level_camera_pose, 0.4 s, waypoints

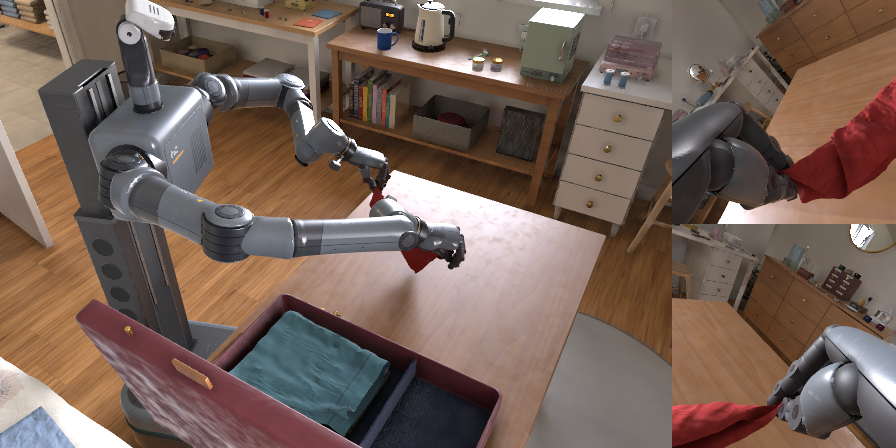R 249 877 992, 25 94 21, 97 -26 -1, 0, tips 12 46 121, 24 48 124, 6 53 128, -13 48 121. L 99 877 1272, 18 98 3, -97 19 -15, 0, tips 14 -41 124, 24 -50 125, 6 -51 124, -13 -48 121. Base. Camera 1054, -1 62 79, 100 2 0
R562719498525594521597474499000t500500500i500500500m500500500r500500500 L525719568518598503403519485000t500500500i500500500m500500500r500500500 B500500500

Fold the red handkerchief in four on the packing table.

R558728495525595521597475498000t509526486i498481490m500484491r500501500 L520728565520598503403520485000t504483495i499509497m500504498r499499500
